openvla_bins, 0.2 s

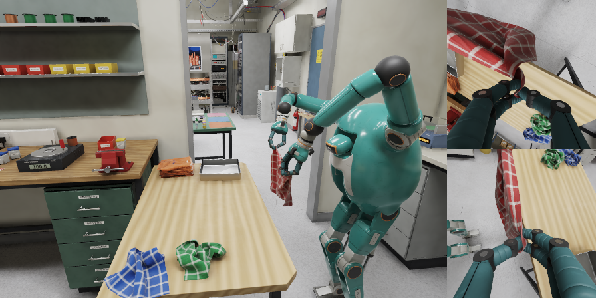R 276 -5 1356, -26 94 -21, -96 -26 2, 0, tips 0 -1 141, 12 6 145, -12 3 144. L 269 104 1088, -34 81 48, 38 59 -71, 0, tips 0 3 141, 12 -7 145, -12 -4 144. Base. Camera 668, -2 -95 -32

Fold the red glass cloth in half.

128 144 134 128 128 128 0 128 128 128 128 128 128 128 128 128 128 131 129 128 129 128 0 128 128 128 128 128 128 128 128 128 128 128 128
